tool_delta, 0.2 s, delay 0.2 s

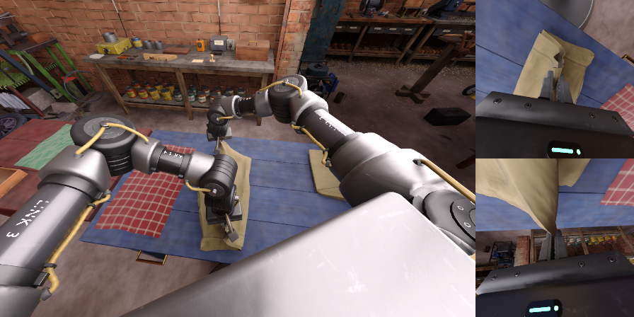R -91 583 595, -8 85 52, -99 1 -16, 4. L -41 602 177, 1 100 -6, -99 0 -14, 8. Base. Camera 1507, 0 78 63, 100 0 0

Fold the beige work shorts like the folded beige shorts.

R501496499500500500502 L501497499500500500496 B503500515
